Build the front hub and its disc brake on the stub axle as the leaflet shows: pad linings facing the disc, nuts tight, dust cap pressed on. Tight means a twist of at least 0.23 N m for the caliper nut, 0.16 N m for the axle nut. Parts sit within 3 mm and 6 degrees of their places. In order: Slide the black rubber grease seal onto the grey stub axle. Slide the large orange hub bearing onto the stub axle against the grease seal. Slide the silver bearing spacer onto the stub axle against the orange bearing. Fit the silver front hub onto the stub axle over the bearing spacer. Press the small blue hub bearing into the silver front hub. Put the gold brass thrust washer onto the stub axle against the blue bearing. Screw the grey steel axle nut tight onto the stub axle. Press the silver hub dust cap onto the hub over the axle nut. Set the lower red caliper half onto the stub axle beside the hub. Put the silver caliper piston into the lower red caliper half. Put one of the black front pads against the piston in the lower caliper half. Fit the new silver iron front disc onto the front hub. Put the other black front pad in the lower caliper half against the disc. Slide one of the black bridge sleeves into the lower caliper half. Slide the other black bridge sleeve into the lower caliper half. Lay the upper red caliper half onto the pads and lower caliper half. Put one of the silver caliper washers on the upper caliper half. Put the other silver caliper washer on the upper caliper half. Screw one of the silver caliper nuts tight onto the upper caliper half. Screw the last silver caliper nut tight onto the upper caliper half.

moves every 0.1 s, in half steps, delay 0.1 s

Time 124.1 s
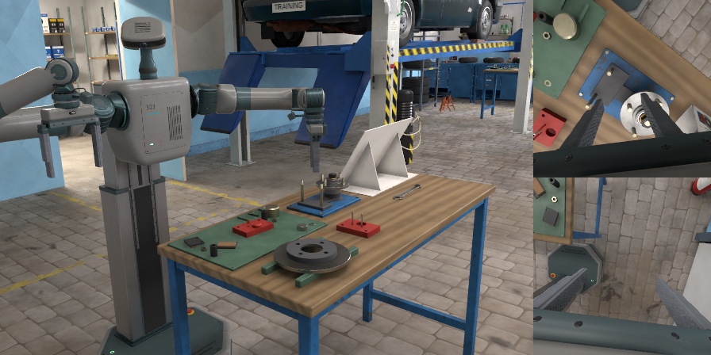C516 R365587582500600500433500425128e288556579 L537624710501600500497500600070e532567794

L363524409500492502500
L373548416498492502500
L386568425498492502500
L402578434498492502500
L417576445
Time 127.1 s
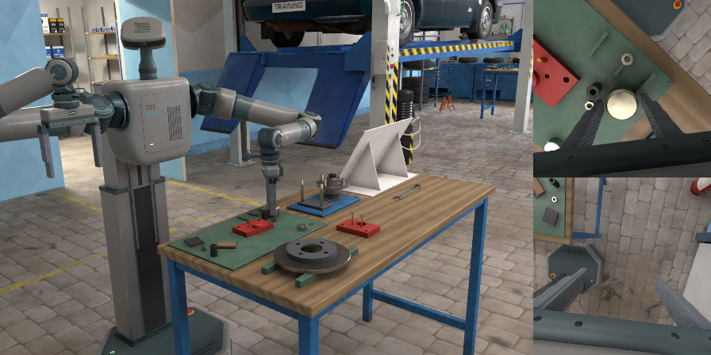C516 R365587582500600500433500425128e288555579 L498654682500600501489499599070e536588757

L500500502500500500478
hold
hold
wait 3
L500480502
L500458504
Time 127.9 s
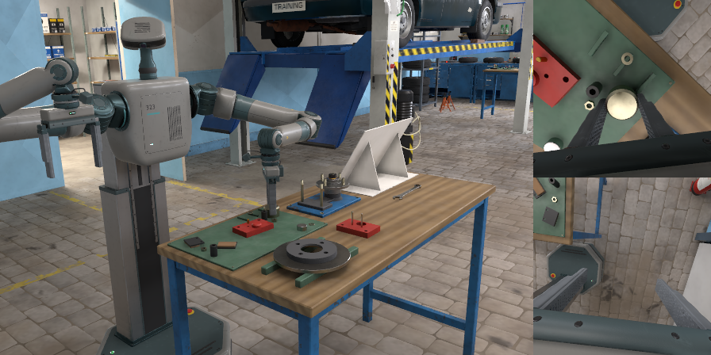C516 R365587582500600500433500425128e288555579 L498655682500600501489499599056e536589758

L502426504e512454497
L509406511
L534392526
L563390548
L588390564
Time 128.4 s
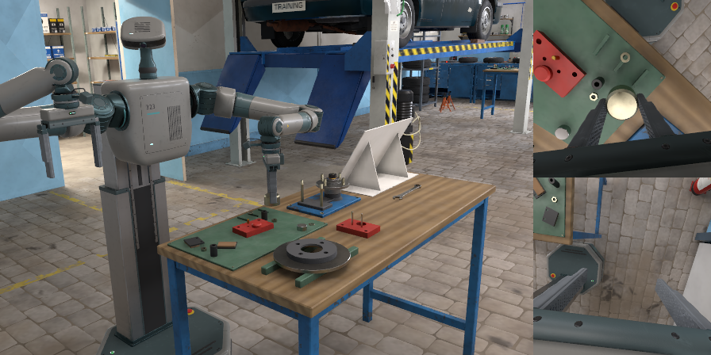C516 R365587582500600500433500425128e288555580 L499642683500600500489500599056e538580758

L602396576500500500500
L611414583
L619434587
L627460592
L632478594
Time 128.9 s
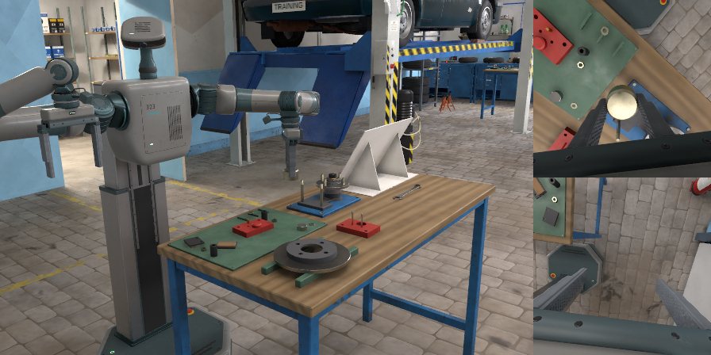C516 R365587582500600500433500425128e288555580 L521622698499600500489500599056e536567783

L634492596
L634498598
L627504592
L615512585
L590528568
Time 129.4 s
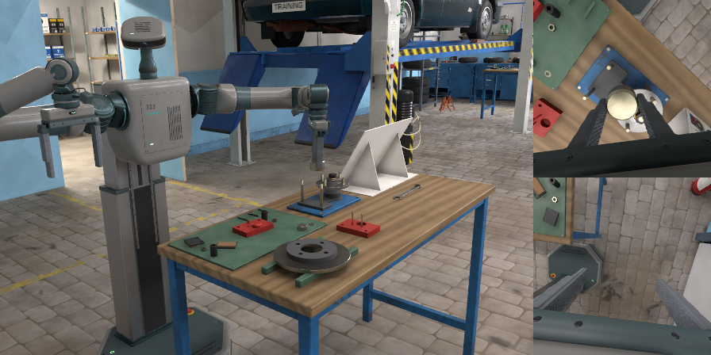C516 R365587582500600500433500425128e288555580 L545621715499600500489500599056e531565798

L567542550e489500523
L538550528
L519548513
L506534504
hold
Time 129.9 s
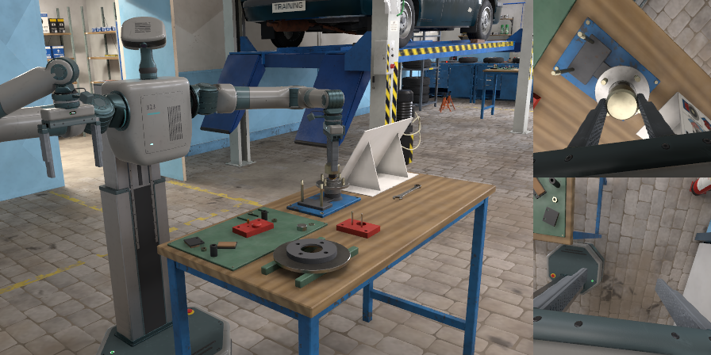C516 R365587582500600500434500425128e288556579 L558629724499600500489500599056e528566804

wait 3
L498498502
hold
hold
L496498502
hold
hold
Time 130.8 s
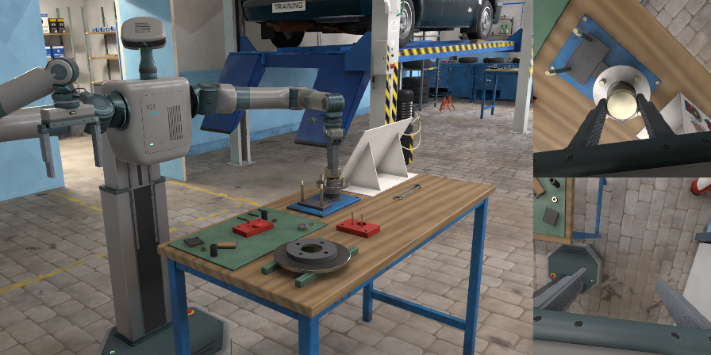C516 R365587582500600500433500425128e288556579 L558631724500600500489500599056e528566804

L498498500
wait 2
L500500500
L502502500
L502508500
L500510502
L498514502
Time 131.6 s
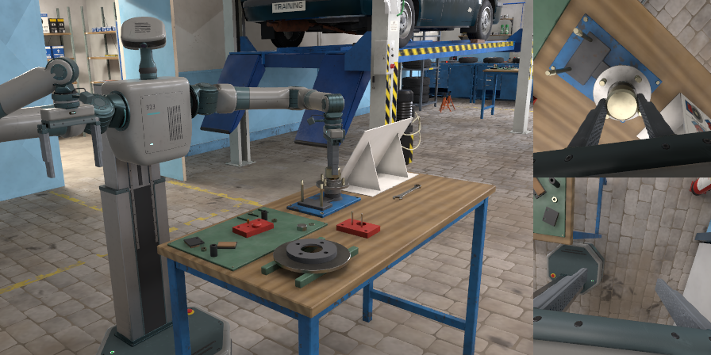C516 R365587582500600500433500425128e288556579 L558631724500600500489500599056e528566804

L498514502
L498514502
L500510502
L500506502
hold
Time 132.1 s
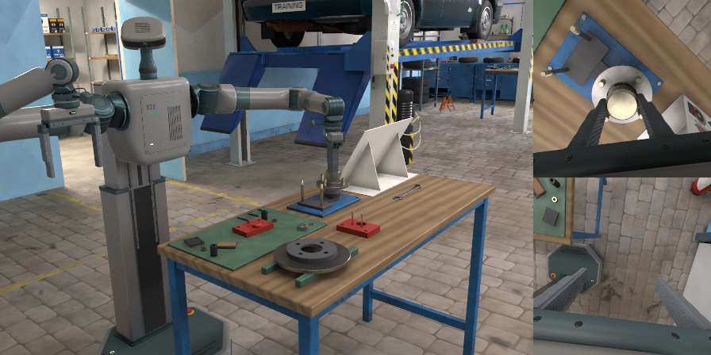C516 R365587582500600500433500425128e288556579 L558634724500600500489500599056e528567804

hold
hold
L498506502
L498512502
L498518502
L498522502
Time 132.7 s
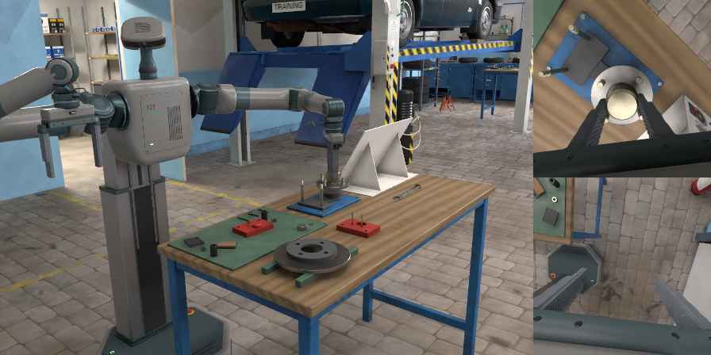C516 R365587582500600500433500425128e288556579 L558635724500600500489500599056e528567804

L498526502
L500528502
hold
hold
L500520502
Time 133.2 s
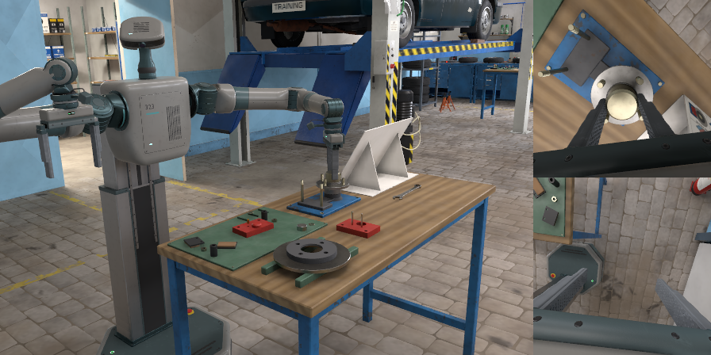C516 R364587582500600500434500425128e288556579 L558635724501600500488500599056e528568804

L498512502
L498508502
L498504502
hold
hold
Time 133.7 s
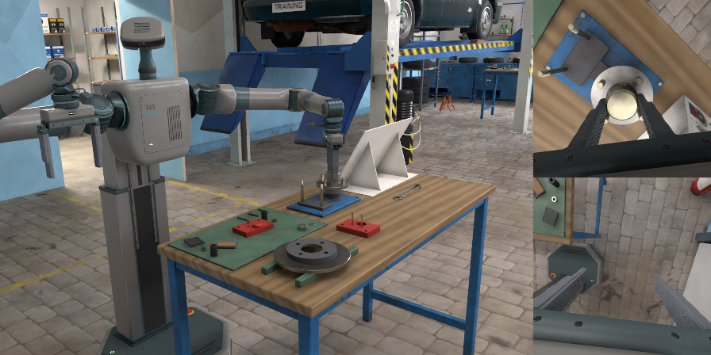C516 R365587582500600500433500425128e288556579 L558636724500600500488500599056e528568804

hold
L498498502
L498494502
hold
hold
hold
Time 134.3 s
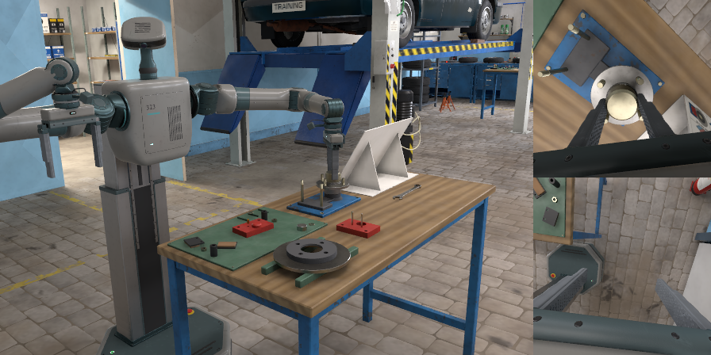C516 R365587582500600500433500425128e288556579 L558636724500600500488500599056e528568804

L498494502500500500514
L498494502500500500510
hold
hold
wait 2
L498478502
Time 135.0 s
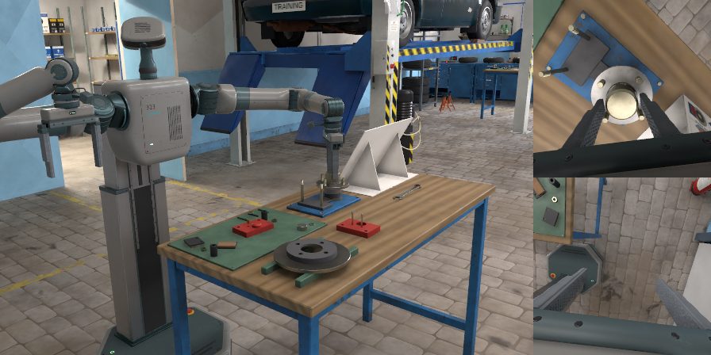C516 R365587582500600500433500425128e288556579 L558635724500600500488500599066e528568804

L500456498
L503436478500494500500
L507430450500486500500
L512442407500474500500
L516460369500466500540e550502373
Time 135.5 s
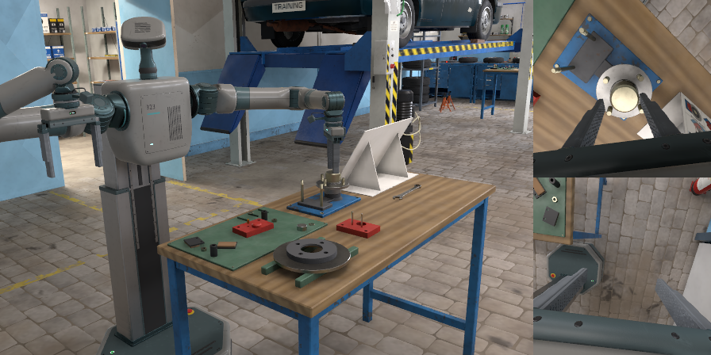C516 R365587582500600500433500425128e288556579 L559627722500600500486500599066e529566801

L520480343500460500540e551504347
L520496331500458500540
L520510329500456500522
L520522329500456498500
L520532331500456498500
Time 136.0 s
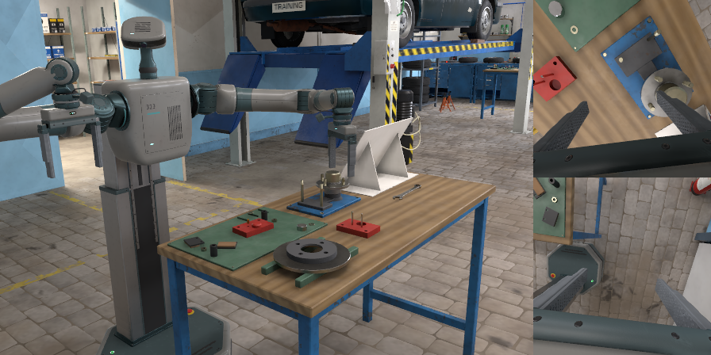C516 R365587582500600500433500425128e288555580 L563623693499600500461499592128e538567773

L520540333498456498500
L520544343498458498500
L519548357498462498500
L517548379498468498500e478512362
L514546399498472496500
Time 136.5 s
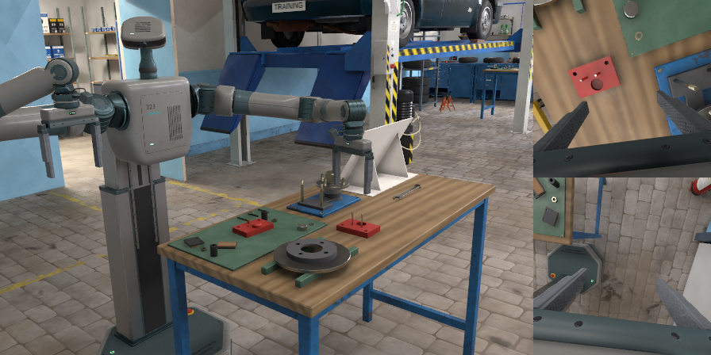C516 R365587582500600500433500425128e288555580 L567631660498600501436498577128e539571740

L513542425498478496500
L509538446498482496500
L506526472
L503514488
hold
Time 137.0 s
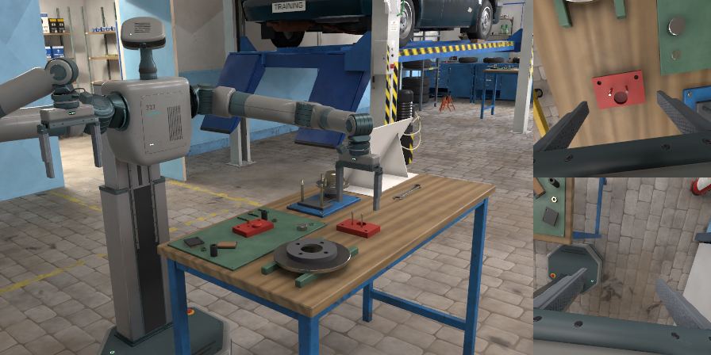C516 R365587582500600500433500425128e288555580 L569639645499600501425499566128e535573722

hold
hold
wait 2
L502500504
hold
hold
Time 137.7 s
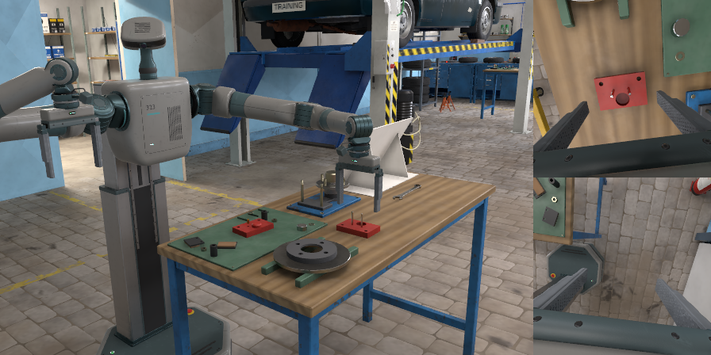C516 R365587582500600500433500425128e288555580 L569640644500600500425500566128e534574722

hold
hold
L500530502
L500558500
L500580500
L500578500
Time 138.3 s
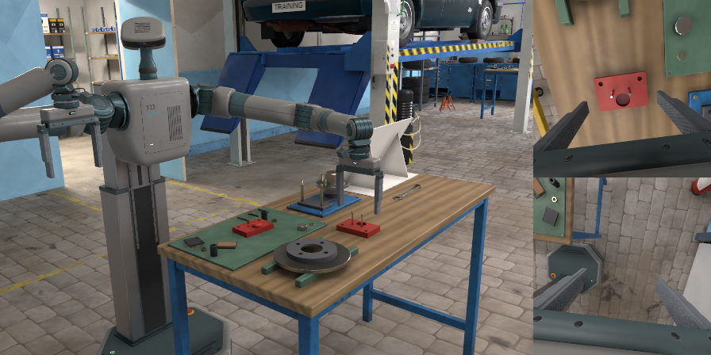C516 R365587582500600500433500425128e288555580 L569643644500600500425500566128e534576722

L500562502
L500548504
L500534504
L500524502
L500514502
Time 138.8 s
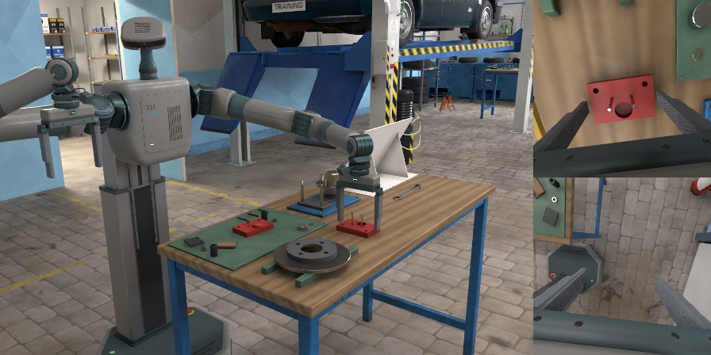C516 R365587582500600500433500425128e288555580 L570656644500600500425500566128e532582720

hold
hold
L500498504500500500482
L500498504
hold
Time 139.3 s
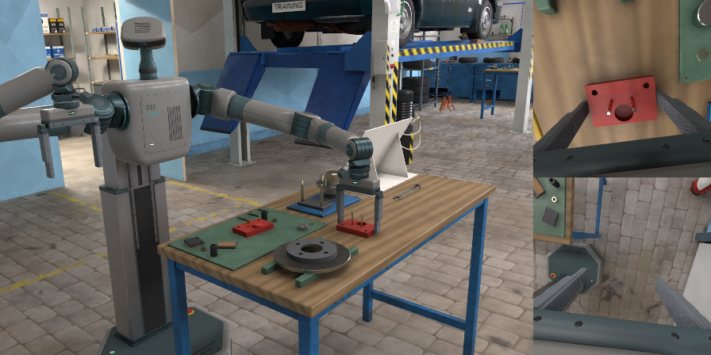C516 R365587582500600500433500425128e288555580 L570658644500600500425500566120e532583720

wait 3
L500478502
L500456502
L498420504
L495394510e515444511
L480380539
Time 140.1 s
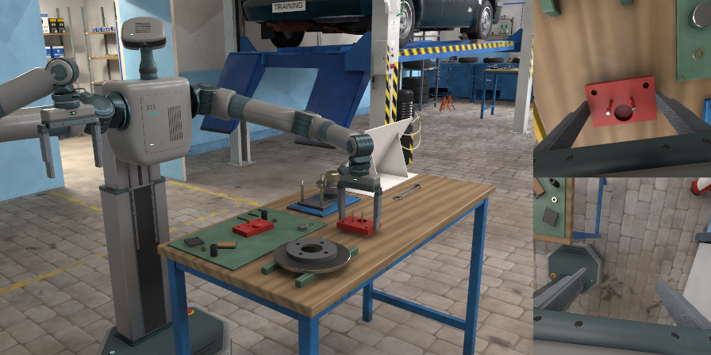C516 R365587582500600500433500425128e288555580 L570653644500600500425500566120e533581721

L463380574
L447388609
L438398628
L433408638
L431418642
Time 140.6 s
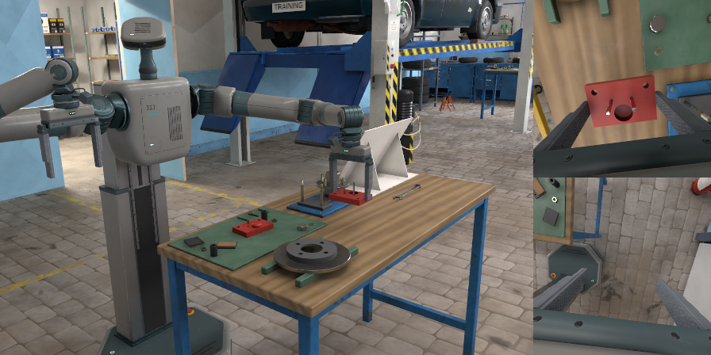C516 R365587582500600500433500425128e288555580 L563632657501600500425501566120e538572739

L429440648e503478644
Re506506494 L427464652e493486650
L427486648e485492645
L429498638e478500637
Re504504496 L439508620e475500617
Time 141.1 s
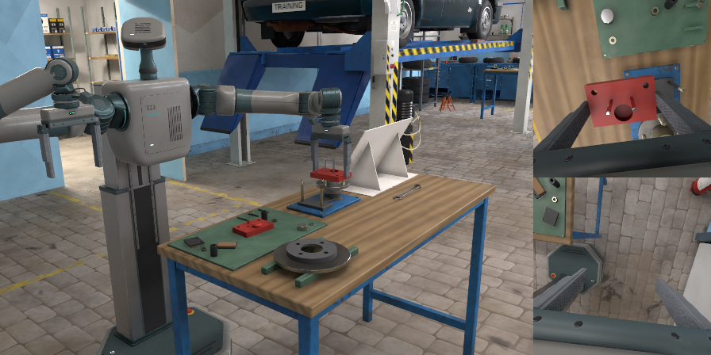C516 R365587582500600500433500425128e288556579 L550621685501600500425501566120e539568769

L450518601e476500597
L464528570
L477534543
L489528519500502502500
hold
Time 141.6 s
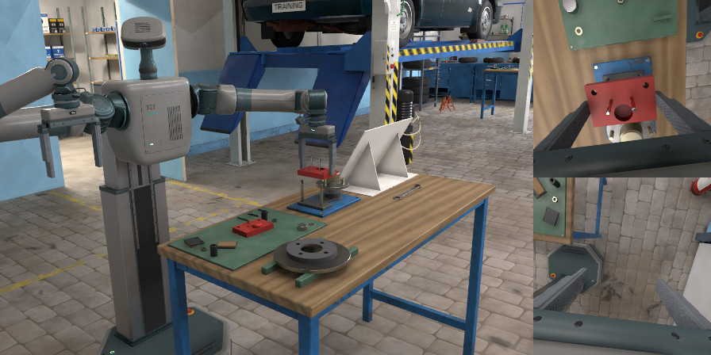C516 R365587582500600500434500425128e288556579 L541625703500600500425500566120e535568787

L498502504
hold
hold
hold
hold
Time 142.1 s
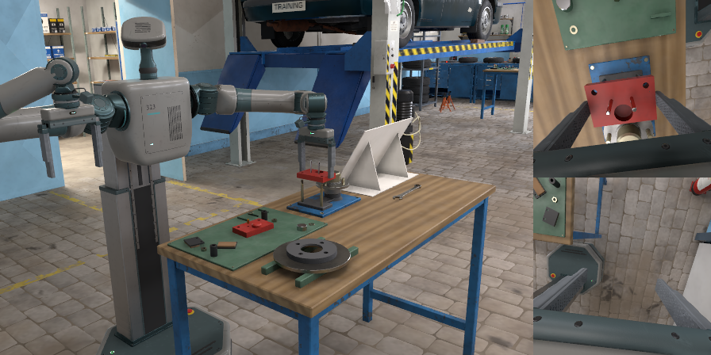C516 R365587582500600500433500425128e288556579 L540628704500600500425500566120e534569789

hold
L496496500
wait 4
L498498502
L498502502
L498506502
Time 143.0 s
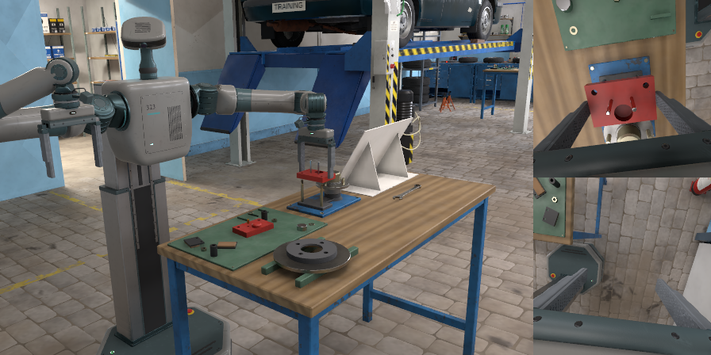C516 R365587582500600500433500425128e288556579 L540628704500600500425500566120e534569788

L498510502
L500510502
L500512502
L500510502
L498512502
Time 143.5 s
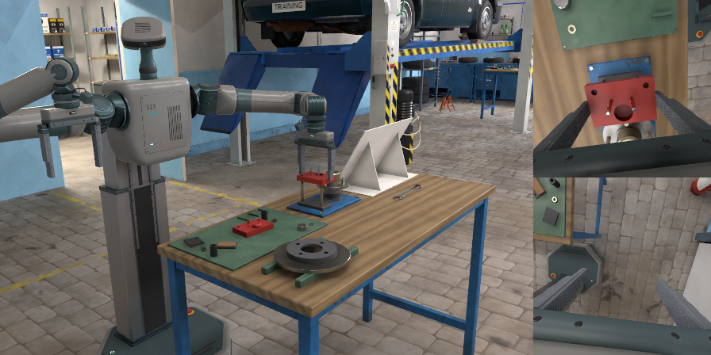C516 R365587582500600500433500425128e288556579 L540630704500600500425500566120e534570789

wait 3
L498496502
hold
hold
L498534502
L498570502
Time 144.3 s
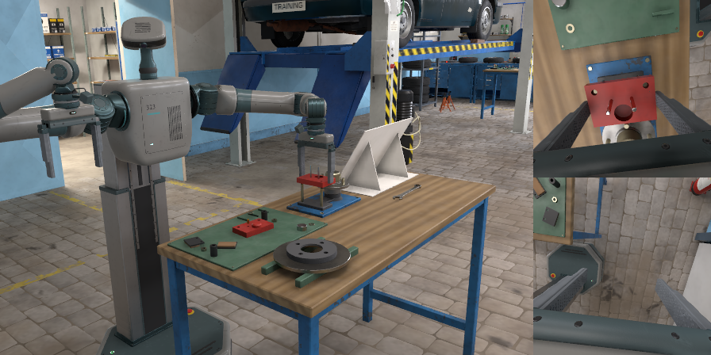C516 R365587582500600500433500425128e288556579 L540632704500600500425500566120e534571789

L498590502
L498582500
L498562500
L498544502
L498530502
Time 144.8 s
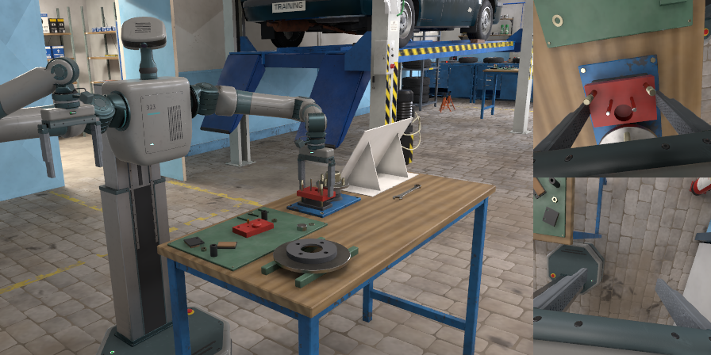C516 R365587582500600500433500425128e288556579 L540647704500600500425500566120e533577789

L498520502
hold
L498504502
hold
hold
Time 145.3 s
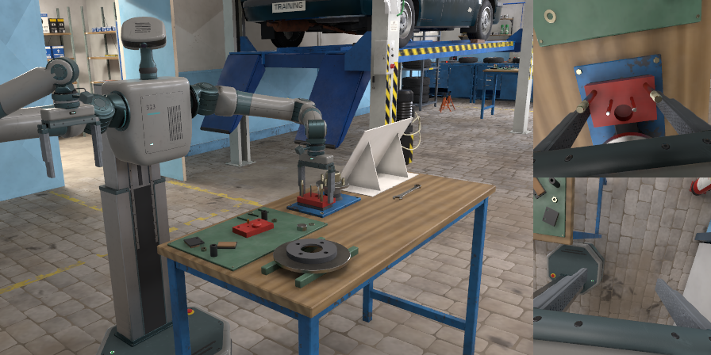C516 R365587582500600500433500425128e288556579 L540651704500600500425500566120e533579789

L498500502500500500514
hold
hold
hold
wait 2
L500478502
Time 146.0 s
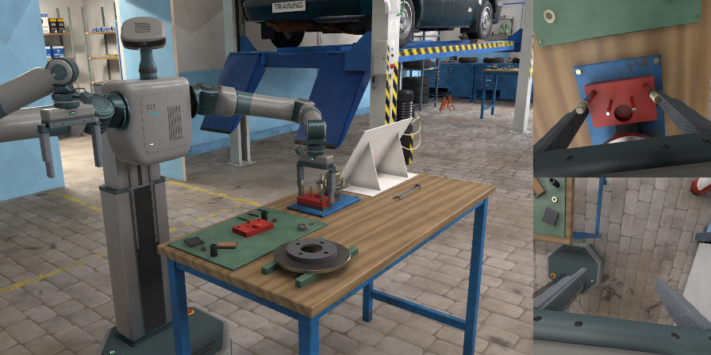C516 R365587582500600500433500425128e288556579 L540652704500600500425500566128e533579789

L500454502
L500418500
L498394498
L495372488e513452481
L488368469e519454459
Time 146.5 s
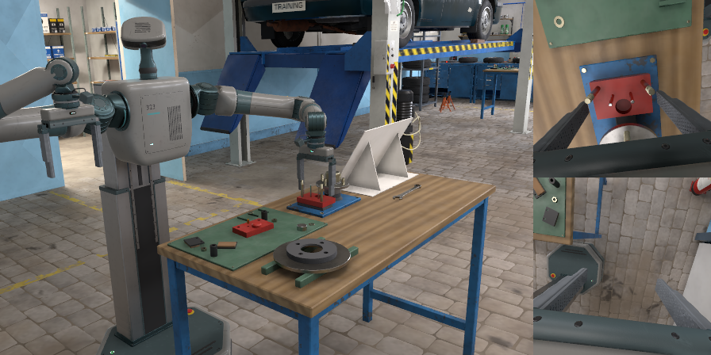C516 R365587582500600500433500425128e288556579 L540642704500600500425500566128e533575789

Re504504496 L477394424e529466414
L463434382500500500460e532488368
Re508514494 L453474349500500500460e532504338
L450500335500500500460e522510329
L450530339500500500460e510522334
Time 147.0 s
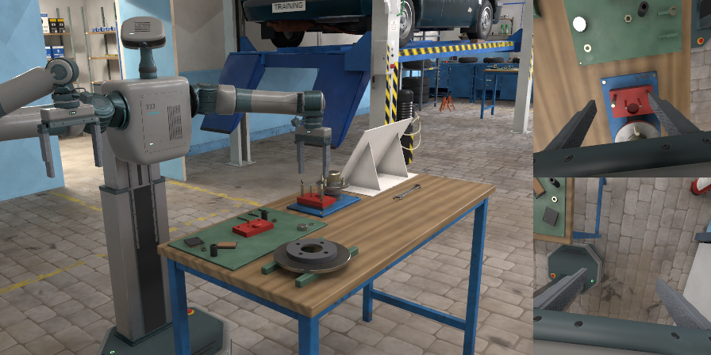C516 R365587582500600500433500425128e288555580 L536624688500600500425500566088e538570772

L451554349500500500472
L454574363
L459582377
L468578396
L473574414
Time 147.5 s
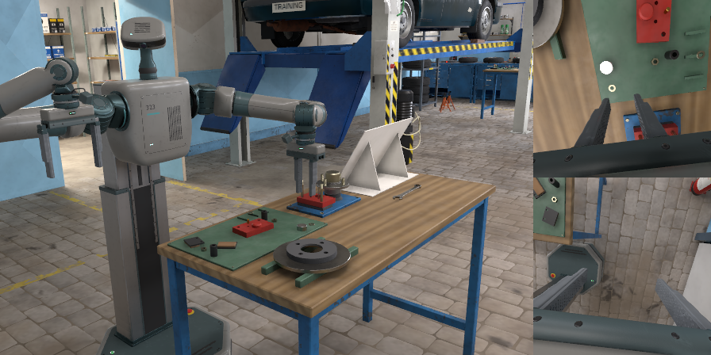C516 R365587582500600500434500425128e288555580 L526634658499600501425499566045e538576742

L480562437
L487552457
L493534478
L497516490
hold
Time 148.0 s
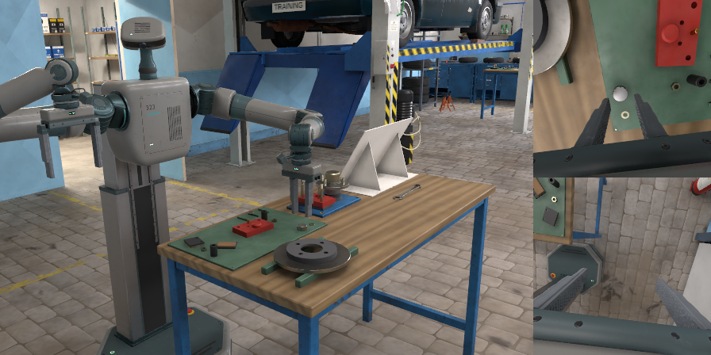C516 R365587582500600500433500425128e288555580 L522646645499600501425499566045e535583729

hold
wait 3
L502498504
hold
hold
hold
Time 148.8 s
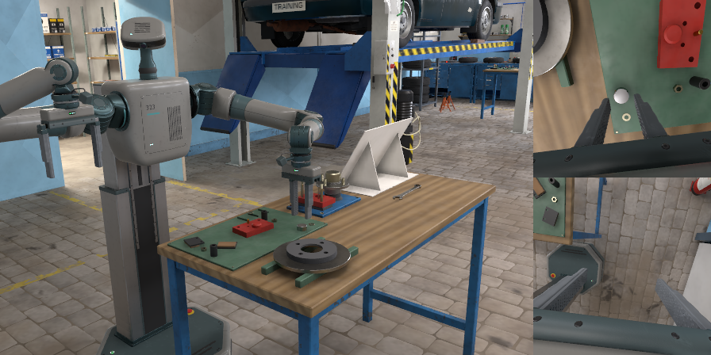C516 R365587582500600500433500425128e288555580 L522647645500600500425500566045e535583729

L502518502
L502534502
L502544502
L502538502
L500528502
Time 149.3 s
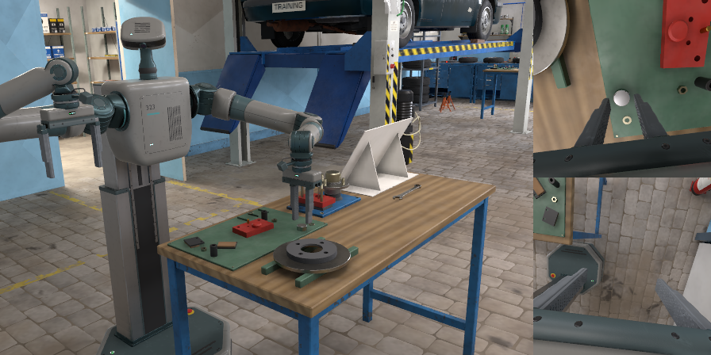C516 R365587582500600500433500425128e288555580 L523651645500600500425499566045e534585729

L500522502
hold
hold
hold
L500498502498500500478
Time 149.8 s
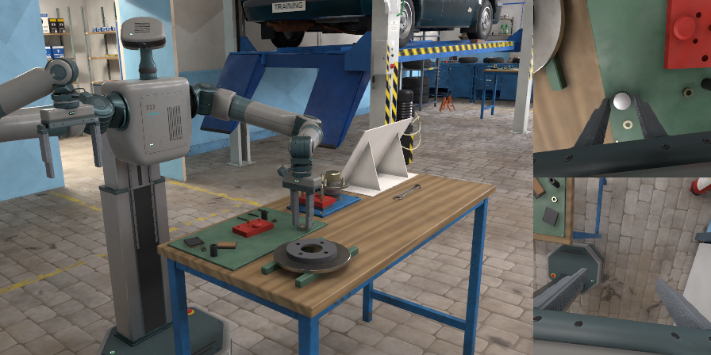C516 R365587582500600500433500425128e288555580 L523655645500600500425499566045e533588729

hold
hold
hold
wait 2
L498480504
L498458504
